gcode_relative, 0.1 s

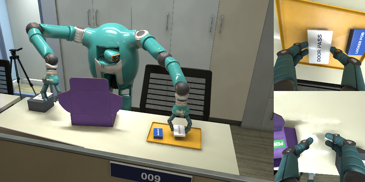R 563 -237 132, 34 3 -94, 0 -100 -3, 32, tips 0 -25 145, 12 24 147, -12 24 147. L 609 519 41, 7 2 -100, 3 -100 -2, 57, tips 0 37 145, 12 -37 147, -12 -37 147. Base. Camera 1747 442 762, -90 -13 -41, -15 99 2

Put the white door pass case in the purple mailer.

T1 G91 G1 X0.0 Y0.0 Z0.0 A0.0 B0.0 C0.0 S32.6
T2 G91 G1 X-0.7 Y0.1 Z7.9 A0.0 B0.0 C0.0 S41.6
